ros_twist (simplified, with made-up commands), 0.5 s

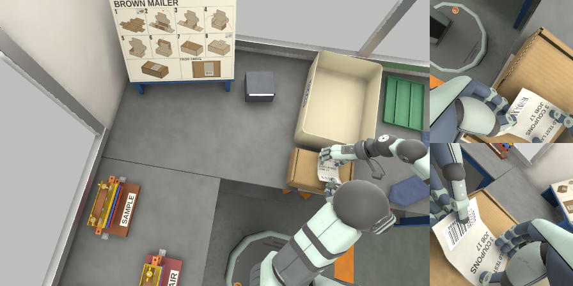R 503 26 908, -13 3 -99, 0 100 3, 39, tips 11 13 104, 18 65 105, 3 65 105, -11 66 102. L 428 19 925, 86 0 -51, 50 -12 86, 0, tips 13 -32 105, 17 -46 105, 4 -44 106, -11 -40 103. Base. Camera 162 370 1827, 32 9 -94, 25 -97 0

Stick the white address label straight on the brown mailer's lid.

right_twist: {linear: {x: 0.000, y: 0.001, z: 0.000}, angular: {x: 0.00, y: 0.00, z: 0.00}}
right_gripper: {position: 0.041}
right_thumb: {thumb_x: 0.003, thumb_y: 0.000, thumb_z: 0.002}
right_index: {index_x: 0.000, index_y: 0.000, index_z: 0.000}
right_middle: {middle_x: 0.000, middle_y: 0.002, middle_z: 0.001}
right_ring: {ring_x: 0.000, ring_y: 0.000, ring_z: 0.000}
left_twist: {linear: {x: 0.009, y: 0.000, z: 0.018}, angular: {x: -0.04, y: -0.01, z: 0.00}}
left_gripper: {position: 0.042}
left_thumb: {thumb_x: 0.000, thumb_y: 0.036, thumb_z: 0.000}
left_index: {index_x: 0.000, index_y: -0.054, index_z: -0.002}
left_middle: {middle_x: 0.000, middle_y: -0.040, middle_z: -0.001}
left_ring: {ring_x: 0.000, ring_y: -0.045, ring_z: -0.001}
cmd_vel: {linear: {x: 0.000, y: 0.000}, angular: {z: 0.000}}
